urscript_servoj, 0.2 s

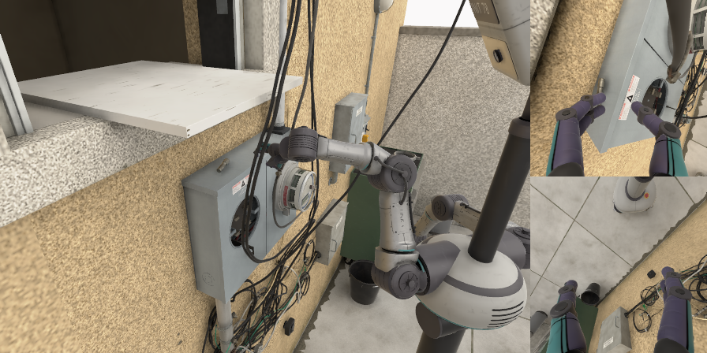R joints 90 2 3 69 -8 -22 -84, 365 -184 1206, 0 0 -100, 0 100 0, 83, tips 0 -50 96, 8 49 97, -8 49 97. L joints 156 -9 -89 83 -102 75 145, 298 426 1809, 82 28 -50, -26 -60 -75, 26, tips 0 19 96, 8 -18 96, -8 -19 97. Torso joints 818. Camera -460 636 2167, 85 -24 -46, -27 -96 0
servoj([1.5718, 0.0345, 0.0533, 1.1991, -0.1455, -0.3764, -1.4695]) # right
rq_move(0) # right
set_thumb([0.000, -0.050, 0.096]) # right
set_index([0.008, 0.049, 0.097]) # right
set_middle([-0.008, 0.049, 0.097]) # right
servoj([2.7248, -0.1535, -1.5474, 1.4463, -1.7818, 1.3167, 2.5348]) # left
rq_move(174) # left
set_thumb([0.000, 0.019, 0.096]) # left
set_index([0.008, -0.018, 0.096]) # left
set_middle([-0.008, -0.019, 0.097]) # left
set_torso([0.818])

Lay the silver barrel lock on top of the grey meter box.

halt
